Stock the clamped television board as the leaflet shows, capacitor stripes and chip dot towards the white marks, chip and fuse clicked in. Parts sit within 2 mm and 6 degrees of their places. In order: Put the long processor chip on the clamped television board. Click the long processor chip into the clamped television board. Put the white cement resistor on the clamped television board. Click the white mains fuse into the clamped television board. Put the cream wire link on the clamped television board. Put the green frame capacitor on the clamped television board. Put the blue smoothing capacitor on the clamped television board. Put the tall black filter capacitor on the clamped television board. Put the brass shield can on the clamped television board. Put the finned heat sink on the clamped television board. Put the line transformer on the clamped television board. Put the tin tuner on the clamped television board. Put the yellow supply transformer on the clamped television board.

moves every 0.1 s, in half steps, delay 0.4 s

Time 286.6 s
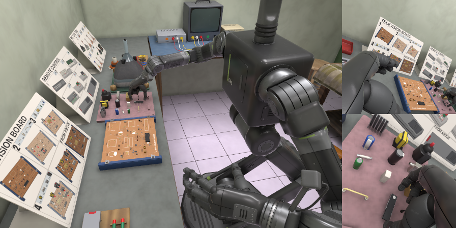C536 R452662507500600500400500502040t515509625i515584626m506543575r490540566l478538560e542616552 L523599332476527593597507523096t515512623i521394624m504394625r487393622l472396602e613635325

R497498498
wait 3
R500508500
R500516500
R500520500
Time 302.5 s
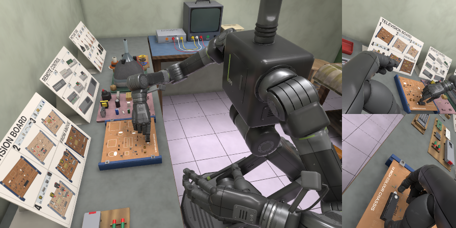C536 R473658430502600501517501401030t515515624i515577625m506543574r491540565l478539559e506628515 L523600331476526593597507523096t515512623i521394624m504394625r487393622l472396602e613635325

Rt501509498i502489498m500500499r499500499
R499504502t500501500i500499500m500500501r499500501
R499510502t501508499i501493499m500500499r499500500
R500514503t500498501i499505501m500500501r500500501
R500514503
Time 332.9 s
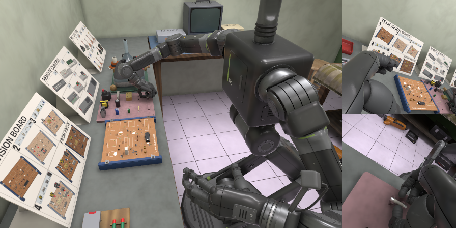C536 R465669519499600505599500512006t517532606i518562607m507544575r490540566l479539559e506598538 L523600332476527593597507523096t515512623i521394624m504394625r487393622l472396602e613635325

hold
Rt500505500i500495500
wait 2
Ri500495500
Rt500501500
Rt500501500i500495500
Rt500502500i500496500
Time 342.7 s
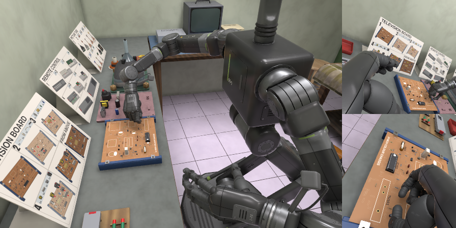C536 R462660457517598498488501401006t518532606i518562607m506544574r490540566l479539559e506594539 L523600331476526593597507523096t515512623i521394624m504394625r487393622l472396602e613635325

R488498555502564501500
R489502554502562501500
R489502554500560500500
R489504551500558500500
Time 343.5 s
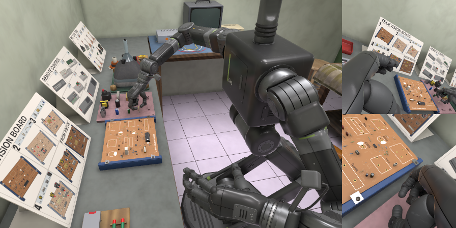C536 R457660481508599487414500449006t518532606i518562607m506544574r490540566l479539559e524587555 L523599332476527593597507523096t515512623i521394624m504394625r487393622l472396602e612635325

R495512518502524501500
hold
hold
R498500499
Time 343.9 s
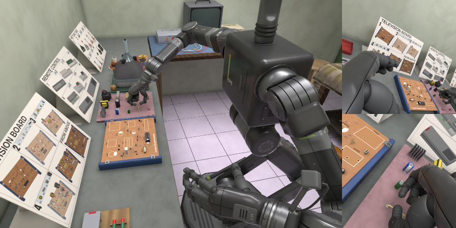C536 R455661489503599487403500478006t518532606i518562607m506544574r490540566l479539559e527588556 L523599332476527593597507523096t515512623i521394624m504394625r487393622l472396602e612635325

hold
hold
hold
R500502500
hold
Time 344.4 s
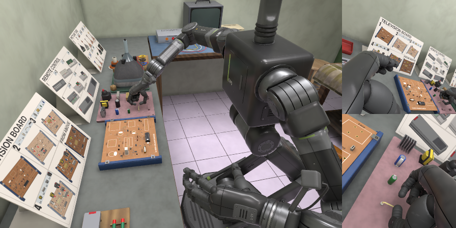C536 R455663491501599487401500488006t518532606i518562607m506544574r490540566l479539559e527589556 L523599332476527593597507523096t515512623i521394624m504394625r487393622l472396602e612635325

R500502500500500497500
hold
R497500500500500500500
hold
R497502500
R497508500
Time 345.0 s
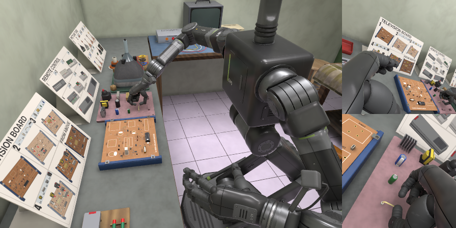C536 R455663491502599487401501488006t518532606i518562607m506544574r490540566l479539559e527589556 L523599332476527593597507523096t515512623i521394624m504394625r487393622l472396602e612635325

R497516500
R498520499
R500518500
R500514500
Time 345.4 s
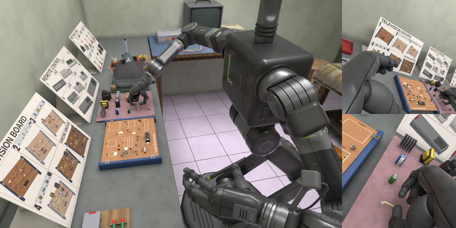C536 R454664491502599487401500488006t518532606i518562607m506544574r490540566l479539559e527589556 L523599332476527593597507523096t515512623i521394624m504394625r487393622l472396602e612635325

hold
R498504499
hold
hold
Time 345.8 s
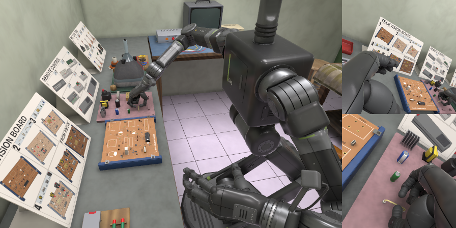C536 R454667491502599487401500488006t518532606i518562607m506544574r490540566l479539559e526590555 L523599332476527593597507523096t515512623i521394624m504394625r487393622l472396602e612635325

hold
Rt500504501i501496501
hold
Ri500495500
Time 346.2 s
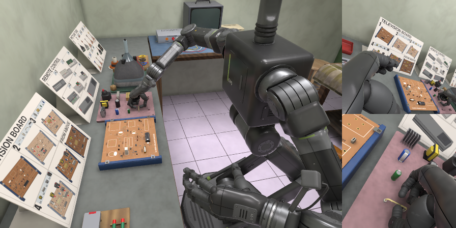C536 R454668491502599487401500488006t518532606i518562607m506544574r490540566l479539559e526591555 L523599332476527593597507523096t515512623i521394624m504394625r487393622l472396602e612635325

Rt500502500i500495500
Rt500502500i500495500
Ri501495500
Rt500502499i501496499
Rt499503499i500497499
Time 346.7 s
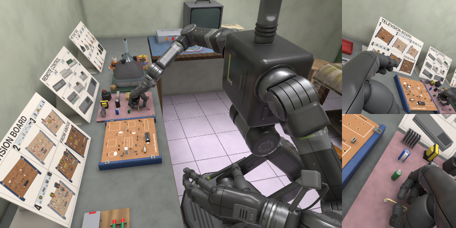C536 R454668491502599487401500488000t518536607i519557608m506544574r490540566l479539559e526591555 L523599332476527593597507523096t515512623i521394624m504394625r487393622l472396602e612635325

Rt500504500
Rt500504500i500499500
Rt500500499i500499499
Rt500500499i500497498m500500498r500500498l500501498
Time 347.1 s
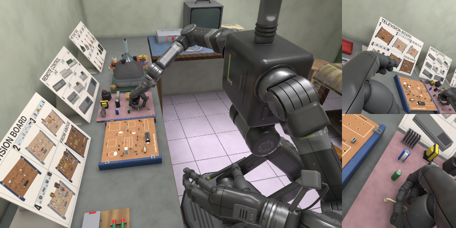C536 R454668491502599487401500488000t518538606i519552608m506544574r490540566l479539559e526591555 L523599332476527593597507523096t515512623i521394624m504394625r487393622l472396602e612635325

Rm500500497r500500497
Rt501502499i501497498m500500497l500500497
Rt500502499m500500497r500500497l500500498
Rm500500497l500501498
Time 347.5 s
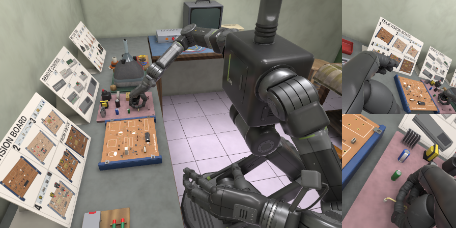C536 R454668491502599487401500488000t517539606i519552608m506544574r490540566l479539559e526591555 L523599332476527593597507523096t515512623i521394624m504394625r487393622l472396602e612635325

Ri500497499
Rr499501498
R498498499
R498488499
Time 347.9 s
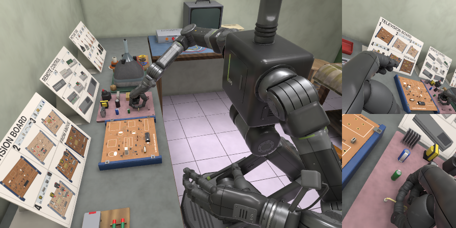C536 R454668491502599487401500488000t518539606i520552608m506544569r490540562l479540556e526591555 L523599332476527593597507523096t515512623i521394624m504394625r487393622l472396602e612635325

R498474499
R497454493
R498442482
R497444452e476492488
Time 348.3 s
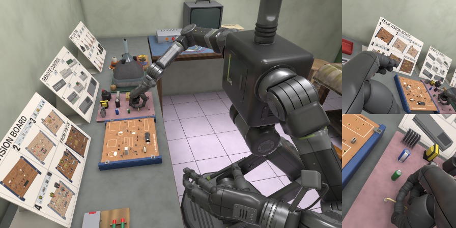C536 R454668491502599487401500488000t517539606i519551608m506544568r490541561l478541555e526591555 L523599332476527593597507523096t515512623i521394624m504394625r487393622l472396602e612635325

R495456421e452504474
R493474395497500500500e432516457
R493488388
R493496385498500499500
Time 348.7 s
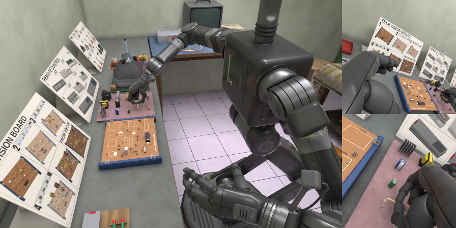C536 R454658487501599487401500488000t517539606i519551608m506544568r490541561l478541555e525588555 L523599332476527593597507523096t515512623i521394624m504394625r487393622l472396602e612635325

R493498385498500499500
R493500385
R494500386497500500500e434524417
R493502388e437520412
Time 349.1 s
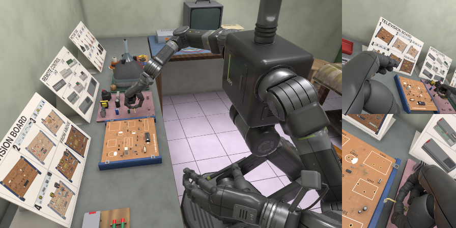C536 R453654465502599486401500488000t517539606i519551608m506544568r490541561l478541555e511593545 L523600331476527593597507523096t515512623i521394624m504394625r487393622l472396602e612635325

R494502391497500500500e446518410
R495508406
R495514423
R497524452
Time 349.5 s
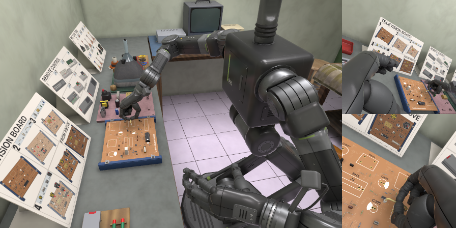C536 R452654441502599484401500488000t517539606i519551608m506544568r490541561l478541555e497598528 L523600331476527593597507523096t515512623i521394624m504394625r487393622l472396602e612635325

R498528474
R500520493
R500510500498500499500
hold
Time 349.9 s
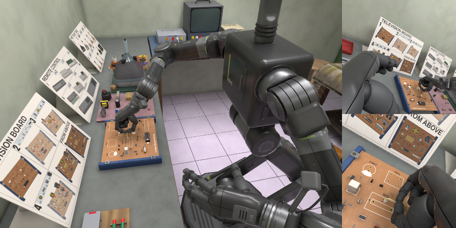C536 R451657425502599484401500488000t517539606i519551608m506544568r490541561l478541555e491603514 L523600331476527593597507523096t515512623i521394624m504394625r487393622l472396602e613635325

R499498502
hold
hold
hold
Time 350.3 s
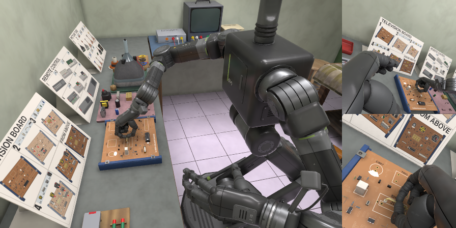C536 R451660424502599483401500488000t517539606i519551608m506544568r490541561l478541555e491604512 L523600331476527593597507523096t515512623i521394624m504394625r487393622l472396602e613635325

R499498504
R499496504
hold
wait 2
R502502501498500506500
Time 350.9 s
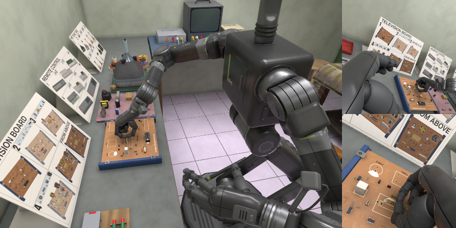C536 R451660424502599483401500488000t517539606i519551608m506544568r490541561l478541555e491604513 L523600331476526593597507523096t515512623i521394624m504394625r487393622l472396602e612635325

R503506500497498518500
R506510499497496525500
R504508501497498518500e507510505
R502506501
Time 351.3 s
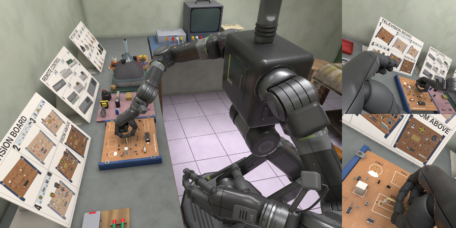C536 R451659424502599483401500488000t517539606i519551608m506544568r490541561l478541555e491604513 L523600331476526593597507523096t515512623i521394624m504394625r487393622l472396602e612635325

R500504500499500502500
R500510500
R499510502
R500510503
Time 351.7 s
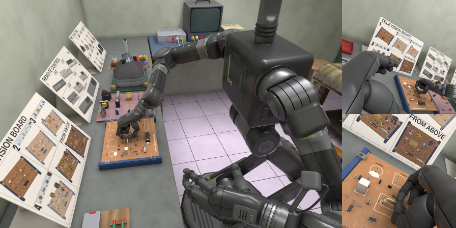C536 R451661423489598481402487487000t517539606i519551608m506544568r490541561l478541555e492607514 L523600331476526593597507523096t515512623i521394624m504394625r487393622l472396602e613635325

hold
hold
hold
R499500502t500501500
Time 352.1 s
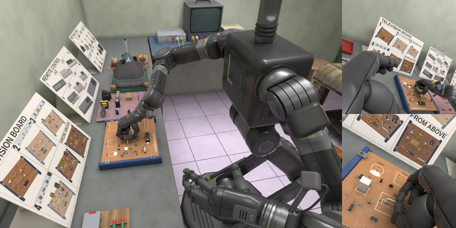C536 R451663423489598481402487487000t517539606i519551608m506544568r490541561l478541555e493607514 L523600331476526593597507523096t515512623i521394624m504394625r487393622l472396602e613635325

R499498502i500499500
Rt500499500i500501500
R499496502t500498500
R499488502t500497500i500502500
R499476504t500495500i499507500m500500502r500500501l500500501
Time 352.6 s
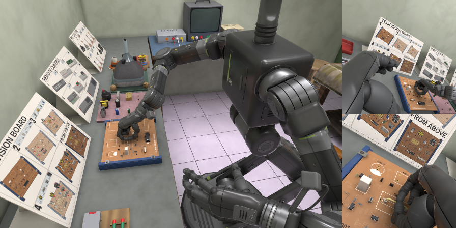C536 R451663423489598481402487487000t517539606i519551608m506544568r490541561l478541555e493608514 L523600331476526593597507523096t515512623i521394624m504394625r487393622l472396602e613635325

R498464513t500494501i499509500r500500502l500499502
R497458525t500497500m500500502r500499504l501499503
R495458535m500500502l501499503
R494466540m500500502r500500502
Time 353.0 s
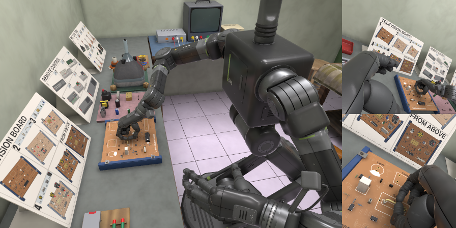C536 R451661423489598481402487487000t517536606i519554608m506544569r490541561l478541555e493607514 L523600331476526593597507523096t515512623i521394624m504394625r487393622l472396602e613635325

R495480528m500500502r500500502
Rm500500502l500500501
Rm500500502
hold
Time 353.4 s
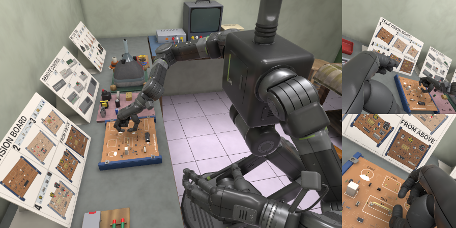C536 R451653429489598481402487487005t517533606i518561608m506543571r490540565l479539559e494603520 L523600331476526593597507523096t515512623i521394624m504394625r487393622l472396602e612635325

Rm500500501
Rt500499502i499501502
Rt501493508i498510511
Rt501478517i497526517
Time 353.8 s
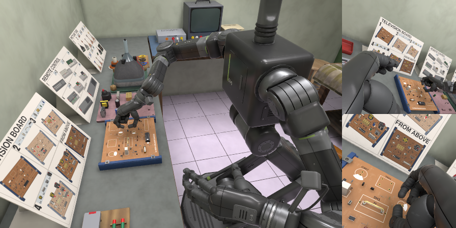C536 R450652431489598481402487487005t517533606i518561608m506543574r490540566l478539560e494602521 L523600331476526593597507523096t515512623i521394624m504394625r487393622l472396602e613635325

Rt500464516i497536513
Rt499467509i499530504
Rt497476501i500518499
Rt498488498i501508498
hold
